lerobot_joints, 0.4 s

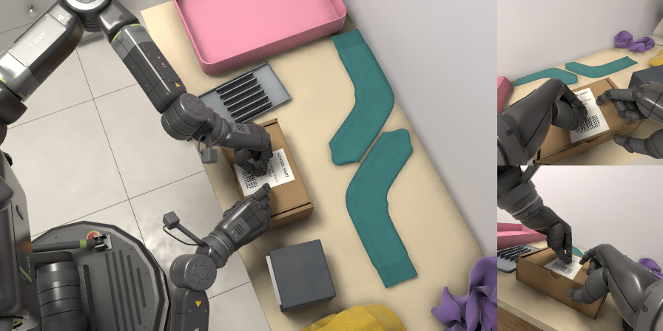R joints 67 37 -72 116 8 -45 85, 548 20 75, 36 57 -74, 83 17 53, 39, tips 15 10 124, 15 84 125, 7 44 74, -10 40 66, -22 39 60. L joints 105 42 -101 110 46 -52 101, 581 71 82, 15 -43 -89, -99 -11 -11, 0, tips 18 -40 121, 18 -50 125, 7 -44 67, -10 -42 59, -21 -41 53. Torso joints 174. Base. Camera 456 -319 1206, 8 34 -94, 97 -24 0
{"right_j1.pos": 67.2, "right_j2.pos": 36.8, "right_j3.pos": -71.7, "right_j4.pos": 116.4, "right_j5.pos": 8.2, "right_j6.pos": -44.6, "right_j7.pos": 85.0, "right_grip.pos": 41, "right_thumb_x.pos": 15.3, "right_thumb_y.pos": 9.6, "right_thumb_z.pos": 123.8, "right_index_x.pos": 15.3, "right_index_y.pos": 84.1, "right_index_z.pos": 125.2, "right_middle_x.pos": 6.6, "right_middle_y.pos": 44.0, "right_middle_z.pos": 74.3, "right_ring_x.pos": -9.6, "right_ring_y.pos": 39.9, "right_ring_z.pos": 65.9, "right_little_x.pos": -21.6, "right_little_y.pos": 38.9, "right_little_z.pos": 59.7, "left_j1.pos": 105.1, "left_j2.pos": 41.8, "left_j3.pos": -101.0, "left_j4.pos": 110.5, "left_j5.pos": 46.0, "left_j6.pos": -52.3, "left_j7.pos": 101.1, "left_grip.pos": 0, "left_thumb_x.pos": 17.8, "left_thumb_y.pos": -39.6, "left_thumb_z.pos": 121.4, "left_index_x.pos": 17.8, "left_index_y.pos": -49.5, "left_index_z.pos": 125.0, "left_middle_x.pos": 6.7, "left_middle_y.pos": -44.2, "left_middle_z.pos": 66.6, "left_ring_x.pos": -9.8, "left_ring_y.pos": -41.8, "left_ring_z.pos": 58.9, "left_little_x.pos": -21.4, "left_little_y.pos": -40.6, "left_little_z.pos": 53.4, "t1.pos": 174.1, "forward.pos": 0.0, "left.pos": 0.0, "turn_left.pos": 0.0}

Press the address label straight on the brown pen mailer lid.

{"right_j1.pos": 67.6, "right_j2.pos": 36.9, "right_j3.pos": -71.6, "right_j4.pos": 116.7, "right_j5.pos": 8.6, "right_j6.pos": -44.9, "right_j7.pos": 84.9, "right_grip.pos": 41, "right_thumb_x.pos": 15.5, "right_thumb_y.pos": 9.7, "right_thumb_z.pos": 123.8, "right_index_x.pos": 15.5, "right_index_y.pos": 84.6, "right_index_z.pos": 125.1, "right_middle_x.pos": 6.5, "right_middle_y.pos": 44.0, "right_middle_z.pos": 73.7, "right_ring_x.pos": -9.7, "right_ring_y.pos": 39.8, "right_ring_z.pos": 66.0, "right_little_x.pos": -21.7, "right_little_y.pos": 39.4, "right_little_z.pos": 59.4, "left_j1.pos": 104.9, "left_j2.pos": 43.5, "left_j3.pos": -101.0, "left_j4.pos": 117.7, "left_j5.pos": 43.1, "left_j6.pos": -56.5, "left_j7.pos": 105.5, "left_grip.pos": 0, "left_thumb_x.pos": 16.8, "left_thumb_y.pos": -48.3, "left_thumb_z.pos": 119.3, "left_index_x.pos": 18.9, "left_index_y.pos": -41.8, "left_index_z.pos": 121.5, "left_middle_x.pos": 6.7, "left_middle_y.pos": -44.4, "left_middle_z.pos": 63.1, "left_ring_x.pos": -10.0, "left_ring_y.pos": -42.9, "left_ring_z.pos": 57.0, "left_little_x.pos": -21.6, "left_little_y.pos": -41.5, "left_little_z.pos": 51.3, "t1.pos": 172.2, "forward.pos": -0.1, "left.pos": -0.1, "turn_left.pos": 0.0}
